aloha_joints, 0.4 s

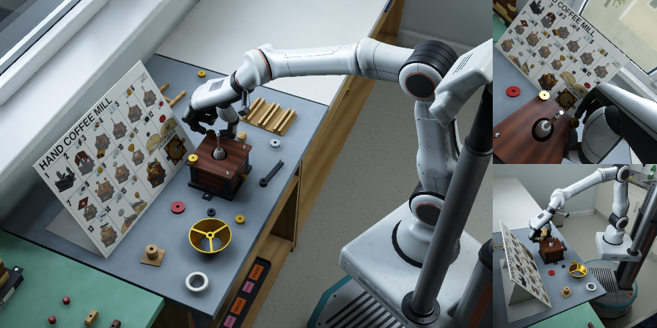R joints -20 10 107 9 34 -36, 612 259 91, 0 0 -100, 82 57 0, 15, tips 25 41 154, 24 91 156, 9 62 105, -14 58 94, -30 55 84. Torso joints 346. Base. Camera -442 979 1389, 52 -42 -74, -63 -78 -1
[-0.350, 0.167, 1.860, 0.164, 0.585, -0.628, 0.11, 0.025, 0.041, 0.154, 0.024, 0.091, 0.156, 0.009, 0.062, 0.105, -0.014, 0.058, 0.094, -0.030, 0.055, 0.084, 0.346, 0.000, 0.000, 0.000]

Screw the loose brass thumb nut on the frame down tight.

[-0.296, 0.219, 1.796, 0.389, 0.749, -1.161, 0.11, 0.025, 0.041, 0.154, 0.024, 0.092, 0.156, 0.009, 0.062, 0.104, -0.014, 0.058, 0.094, -0.030, 0.055, 0.084, 0.346, 0.000, 0.000, 0.000]
